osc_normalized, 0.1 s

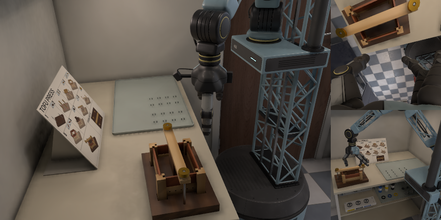R 506 546 232, 0 1 -100, -36 -93 -1, 89, tips 0 -57 176, 30 125 157, 0 55 178, -30 125 157. Camera 752 1290 687, -13 -87 -48, -98 18 -4

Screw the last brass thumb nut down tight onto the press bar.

done
